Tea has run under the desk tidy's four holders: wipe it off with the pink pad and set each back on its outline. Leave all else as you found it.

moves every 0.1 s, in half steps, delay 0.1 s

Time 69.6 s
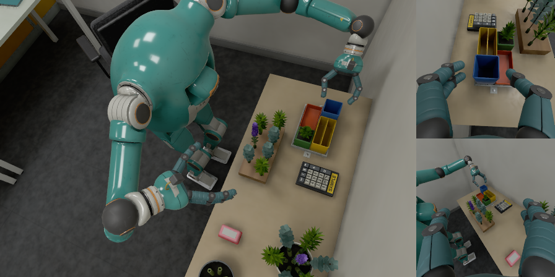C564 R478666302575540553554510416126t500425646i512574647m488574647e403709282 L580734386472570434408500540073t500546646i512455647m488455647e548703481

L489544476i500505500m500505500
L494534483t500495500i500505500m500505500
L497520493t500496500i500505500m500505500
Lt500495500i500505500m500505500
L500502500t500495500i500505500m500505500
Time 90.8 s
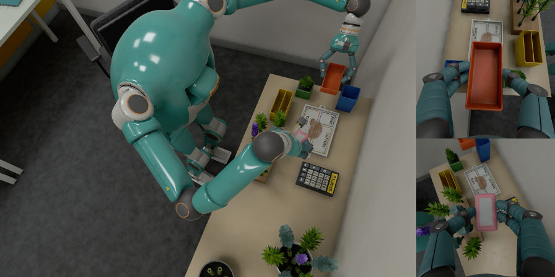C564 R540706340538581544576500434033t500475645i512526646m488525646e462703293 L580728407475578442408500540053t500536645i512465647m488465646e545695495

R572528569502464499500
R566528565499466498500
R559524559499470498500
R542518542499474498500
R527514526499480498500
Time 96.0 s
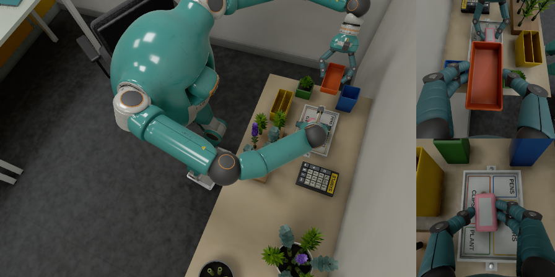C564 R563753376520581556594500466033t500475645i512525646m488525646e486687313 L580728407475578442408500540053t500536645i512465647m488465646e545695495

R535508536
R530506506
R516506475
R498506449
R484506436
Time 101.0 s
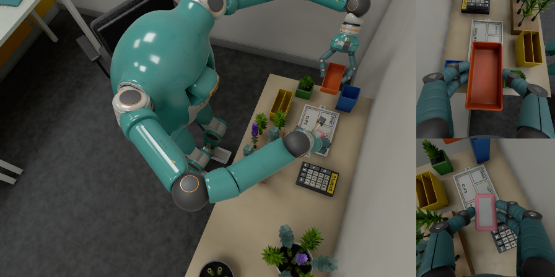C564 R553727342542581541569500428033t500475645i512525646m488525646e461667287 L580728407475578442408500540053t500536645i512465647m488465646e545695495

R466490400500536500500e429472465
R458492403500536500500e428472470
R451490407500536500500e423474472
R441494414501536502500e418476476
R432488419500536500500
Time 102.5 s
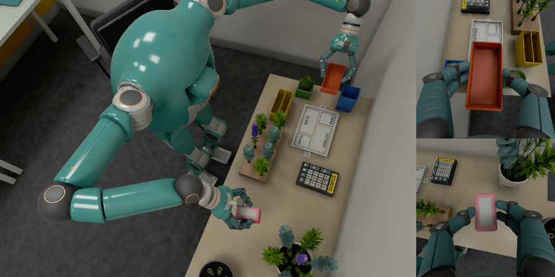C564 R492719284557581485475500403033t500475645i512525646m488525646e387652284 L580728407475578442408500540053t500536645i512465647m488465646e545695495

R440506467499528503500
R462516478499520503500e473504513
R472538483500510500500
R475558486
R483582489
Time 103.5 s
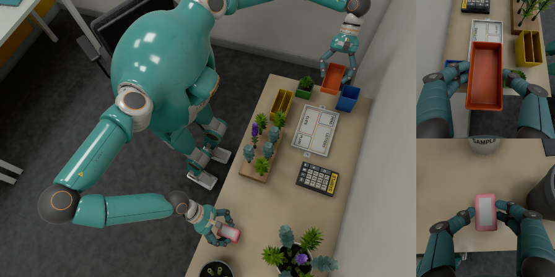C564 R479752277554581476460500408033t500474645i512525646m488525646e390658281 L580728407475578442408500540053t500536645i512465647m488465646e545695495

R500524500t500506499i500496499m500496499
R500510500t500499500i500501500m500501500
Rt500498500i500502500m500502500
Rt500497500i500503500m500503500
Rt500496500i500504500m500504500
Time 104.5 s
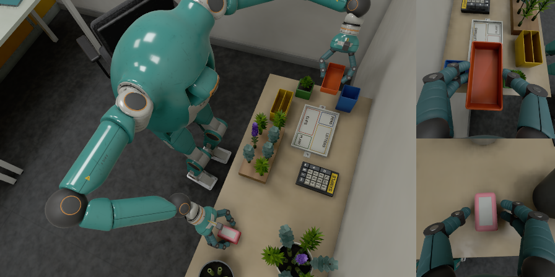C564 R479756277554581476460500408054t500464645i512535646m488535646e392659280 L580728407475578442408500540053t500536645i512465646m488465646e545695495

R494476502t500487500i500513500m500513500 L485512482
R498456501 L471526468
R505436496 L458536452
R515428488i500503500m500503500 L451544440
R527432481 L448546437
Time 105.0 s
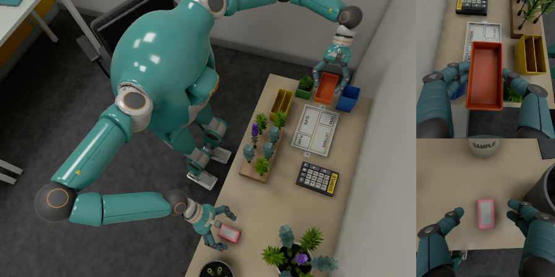C564 R480742276554581476460500408079t500451645i512547646m488547646e386655284 L571735397475578442408500540053t500536645i512465646m488465646e545700492

R531444481 L446548439
R525460486 L452546441
R513478491 L465542454
R507492495 L482534470
L493524488
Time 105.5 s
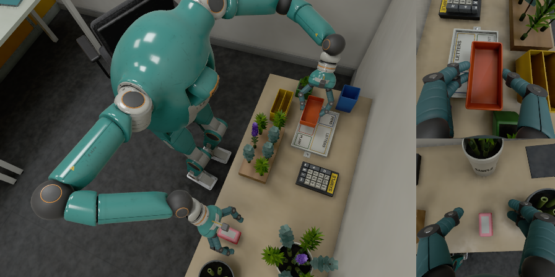C564 R486733273554581476460500408079t500451645i512548646m488548646e386654284 L560747384475578442408500540053t500536645i512465646m488465646e545708485

L499512496
hold
hold
hold
L503506497
L505516492
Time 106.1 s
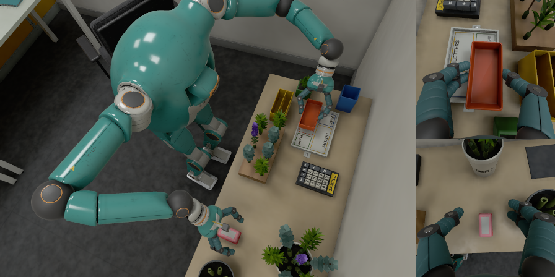C564 R486733273554581476460500408079t500451645i512548646m488548646e386654284 L560749383475578442408500540053t500536645i512465646m488465646e545709485

L503520490
L502520495
L502520499
L500518500t500487498i500511498m500510499
L500512500t500496500i500504500m500503500
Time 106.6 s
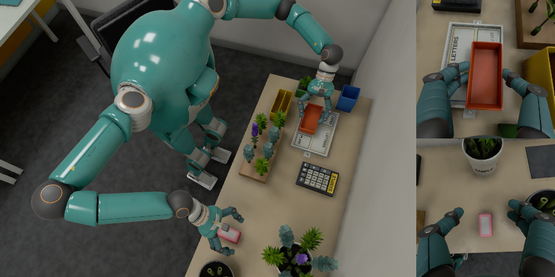C564 R486733273554581476460500408079t500451645i512548646m488548646e386654284 L561754381475578442408500540053t500536645i512465646m488465646e544712483

L500506500t500501500i500499500m500499500
Lt500502500i500498500m500498500
Lt500503500i500497500m500497500
Lt500504500i500496500m500496500
Lt500509500i500491500m500491500
hold
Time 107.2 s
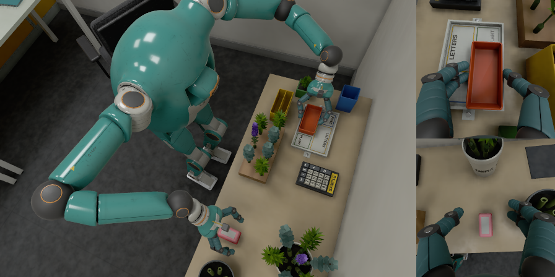C564 R486733273554581476460500408079t500451645i512548646m488548646e386654284 L561755381475578442408500540062t500541646i512461647m488461647e544712483

Lt500505500
L501496502
L502480506
L504460509t500499500i500501500m500501500
L506434517i500501500m500501500
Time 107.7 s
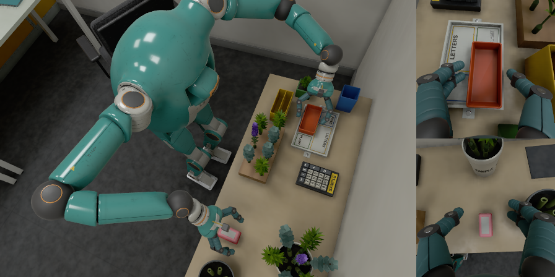C564 R486733273554581476460500408079t500451645i512548646m488548646e386654284 L561752382475578442408500540075t500547646i512455647m488455647e545710484

L508416525
L509414539498500501500
L507424557496502501500
L507446579494502502500
L506472592494500502500
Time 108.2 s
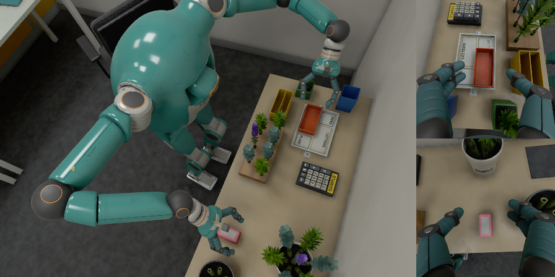C564 R486733273554581476460500408079t500451645i512548646m488548646e386654284 L564731393475576441409501540074t500546646i512455647m488455647e544699496

L504496599493500505500
L505510601493502505500
L505520597494502502500
L505524586494500502500
L504522565
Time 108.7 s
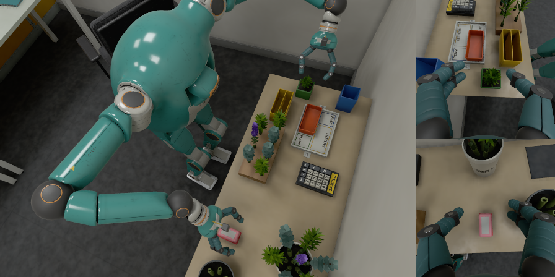C564 R486733273554581476460500408079t500451645i512548646m488548646e386654284 L565732420473572436408501540074t500546646i512455647m488455647e531694515

L501516542499500503500
R500500500 L502510521
hold
hold
hold
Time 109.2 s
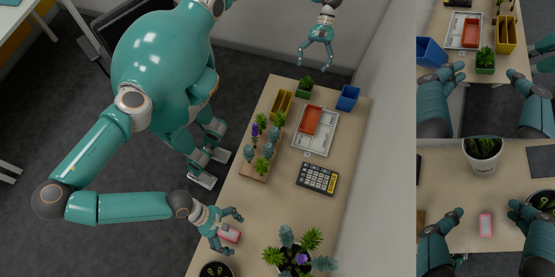C564 R486733273554581476460500408079t500451645i512548646m488548646e386654284 L565735428472571435408500540074t500546646i512455647m488455647e529694518

L496514491
L493532481
L488550470
L484558465
L484554465
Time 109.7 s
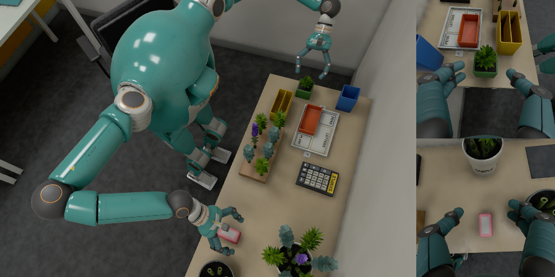C564 R486733273554581476460500408079t500451645i512548646m488548646e386654284 L563745422471571435408500540074t500546646i512455647m488455647e529700515

L488542470t500497500i500504500m500504500
L490530474t500496500i500505500m500505500
L490524480t500496500i500505500m500505500
L493514488498502501500t500496500i500505500m500505500
L499506496t500496500i500505500m500505500
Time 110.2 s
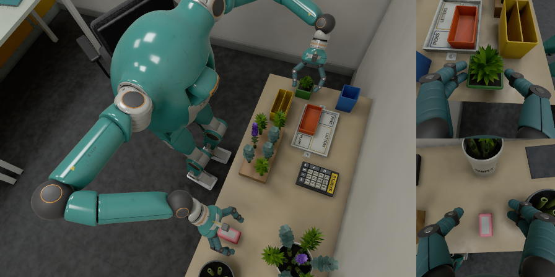C564 R486733273554581476460500408079t500451645i512548646m488548646e386654284 L560753416471570435409500541064t500542646i512461647m488461647e530706512

L500502500500500500500t500495500i500505500m500505500
Lt500495500i500505500m500505500
Lt500495500i500505500m500505500
Lt500499500i500501500m500501500
L501498502t500493499i500505499m500505499
L500480500t500486497i500510498m500509498
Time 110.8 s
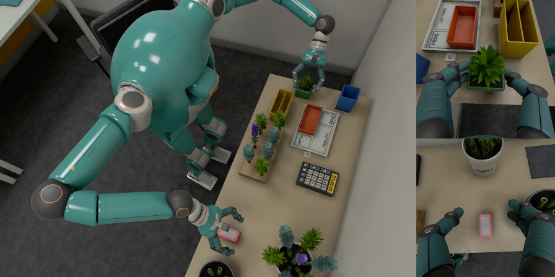C564 R486733273554581476460500408079t500451645i512548646m488548646e386654284 L560753416471570435409500541056t500538646i512465647m488465647e530706512

L499460498t500482496i500513498m500513498
L498436488i500513498
L496426474t500482496i500514497m500514497
L490442446
L485468422
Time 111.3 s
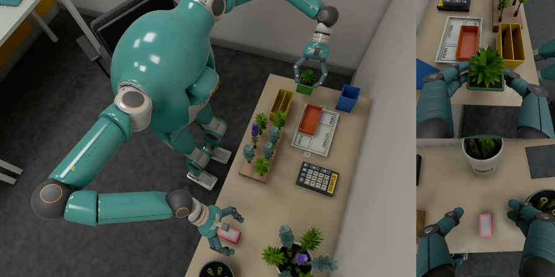C564 R486733273554581476460500408079t500451645i512548646m488548646e386654284 L559738410471571435409500541053t500536645i512466646m488466646e534701509

L483490406
L483504400
L480508398
L481508400
L483508400498498501500
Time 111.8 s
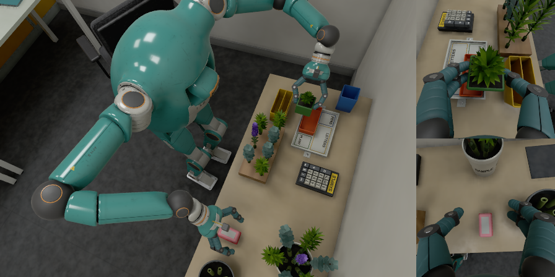C564 R486733273554581476460500408079t500451645i512548646m488548646e386654284 L554738383471571436409500541053t500536645i512466646m488466646e543708489

L483508400
L482508410
L486510426
L495518455
L503522480
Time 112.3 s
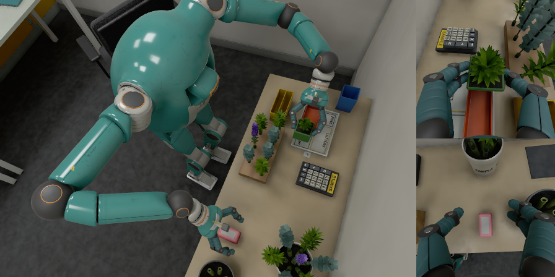C564 R486733273554581476460500408079t500451645i512548646m488548646e386654284 L550742361471570435409500541053t500536645i512466646m488466646e547712470

L502516495
hold
L501500502
hold
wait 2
L505508502501498497500
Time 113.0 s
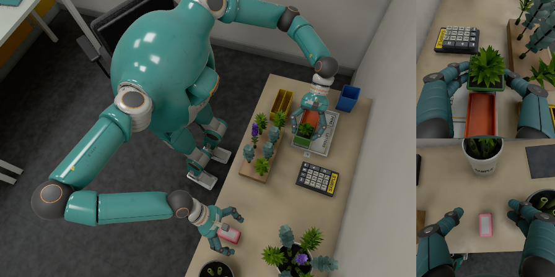C564 R486733273554581476460500408079t500451645i512548646m488548646e386654284 L550744360471570435409500540053t500536645i512466646m488466646e546713470

L510516503
L507520502500500500500
L503520501
L500520500
L500518500t500487497i500510498m500510498
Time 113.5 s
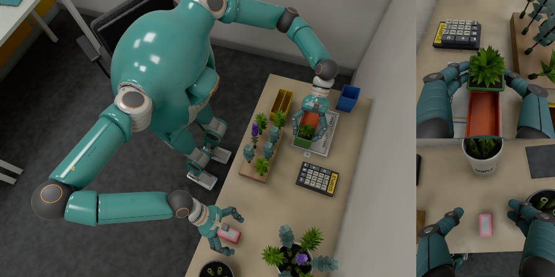C564 R486733273554581476460500408079t500451645i512548646m488548646e386654284 L552749361472570435408500540053t500536645i512466646m488466646e545715470

L500512500t500495500i500504500m500504500
L500506500t500501500i500499500m500499500
Lt500502500i500498500m500498500
Lt500503500i500497500m500497500
Lt500504500i500496500m500496500
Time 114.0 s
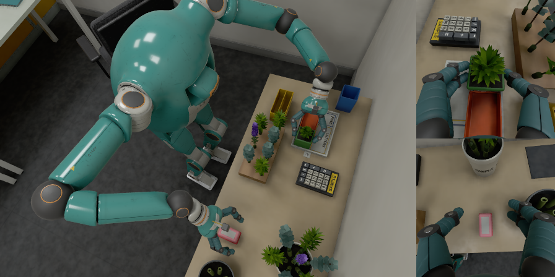C564 R486733273554581476460500408079t500451645i512548646m488548646e386654284 L552751361472570435408500540058t500539646i512464647m488464647e545716470

Lt500509500i500490500m500490500
Lt500507500
hold
L501498504
L506488517
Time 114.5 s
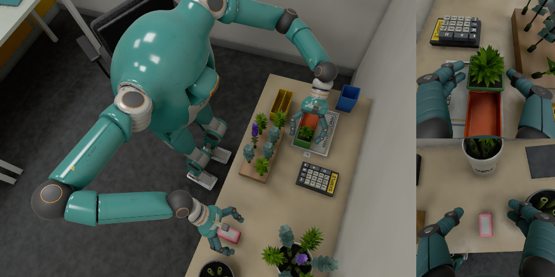C564 R486733273554581476460500408079t500451645i512548646m488548646e386654284 L552750361472570435408500540075t500547646i512454647m488454647e545716470

L513476534t500499500i500501500m500501500
L519460555i500501500m500501500
L520450574
L502456587
L478470594
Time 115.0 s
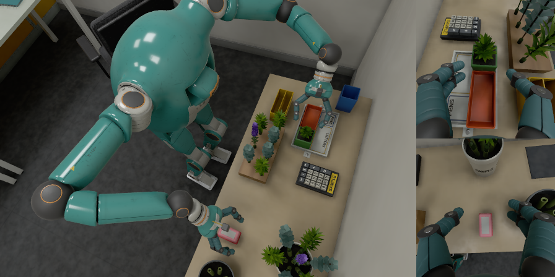C564 R486733273554581476460500408079t500451645i512548646m488548646e386654284 L555740377472571435408501540074t500546646i512455647m488455647e545710485

L458482596
L447488591499502503500
L446492587
L451492579e455456584
L462494562
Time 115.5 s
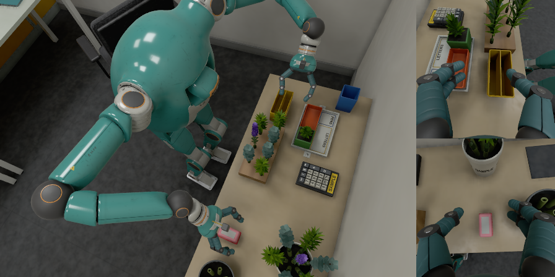C564 R486733273554581476460500408079t500451645i512548646m488548646e386654284 L543737402471570434408500540074t500546646i512455647m488455647e534700510

L475498540
L488500520
hold
hold
L500500500498500501500
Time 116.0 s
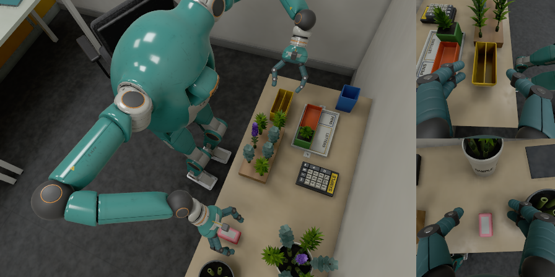C564 R486733273554581476460500408079t500451645i512548646m488548646e386654284 L539736408471570434408500540074t500546646i512455647m488455647e530697516

L500500500
hold
L501502497
L496516489
L492532479
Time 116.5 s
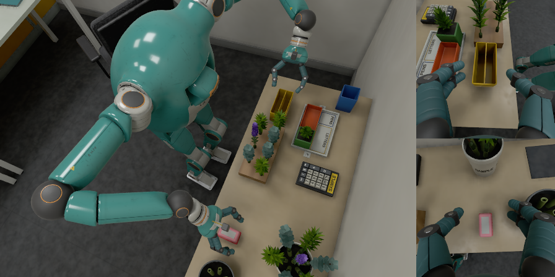C564 R486733273554581476460500408079t500451645i512548646m488548646e386654284 L539738407471569434408500540074t500546646i512455647m488455647e530698515

L490544474
L490550474t500497500i500504500m500504500
L492544479t500496500i500505500m500505500
L494534485t500496500i500505500m500505500
L497520493t500495500i500505500m500505500
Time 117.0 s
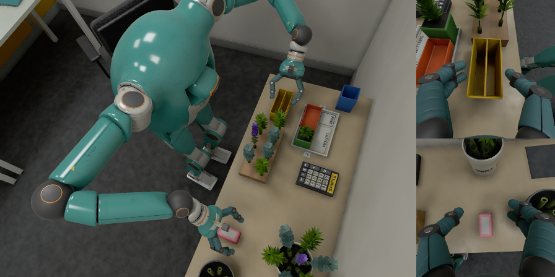C564 R486733273554581476460500408079t500451645i512548646m488548646e386654284 L536749401471569434408500540067t500543646i512459647m488459647e531707510

L499510498t500495500i500505500m500505500
Lt500495500i500505500m500505500
Lt500495500i500505500m500505500
Lt500495500i500505500m500505500
Lt500499500i500501500m500501500
L500496500t500493499i500505499m500505499
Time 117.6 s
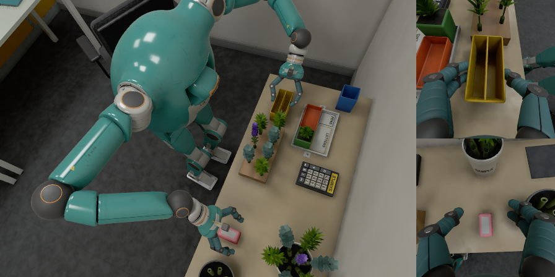C564 R486733273554581476460500408079t500451645i512548646m488548646e386654284 L536750400471569434408500540056t500538646i512465647m488465647e531708510

L500480500t500486497i500510498m500510498
L502460499t500482496i500513498m500513498
L509436496i500513498
L522420489t500482496i500514497m500514497
L545428478
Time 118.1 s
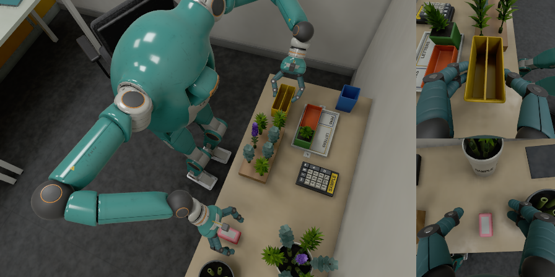C564 R486733273554581476460500408079t500451645i512548646m488548646e386654284 L539737399471569434408500540053t500536645i512466647m488466647e534702509

L569448469
L584464463
L590476461
L591482458
L590482455
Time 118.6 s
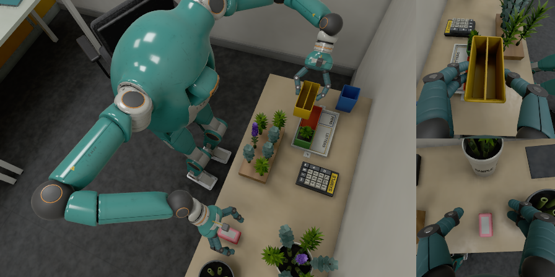C564 R486733273554581476460500408079t500451645i512548646m488548646e386654284 L561728389470569434409499541053t500536645i512466646m488466646e544702493

L581482443
L565486430
L537490417
L509494413
L489510427
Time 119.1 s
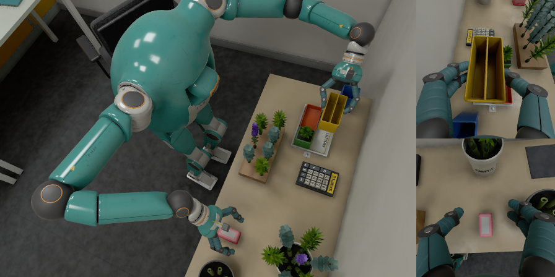C564 R486733273554581476460500408079t500451645i512548646m488548646e386654284 L575725369470569435409499541053t500536645i512466646m488466646e552700468

L480532448
L482558475
L488570496498498501500
L492562507
L497542508
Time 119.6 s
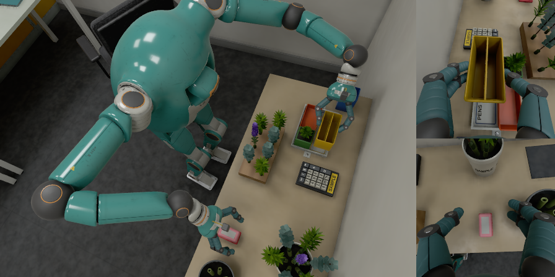C564 R486733273554581476460500408079t500451645i512548646m488548646e386654284 L571739363471569434408500540053t500536645i512466646m488466646e549708465

L499520503
hold
L500500500
hold
L499502503
L498508505
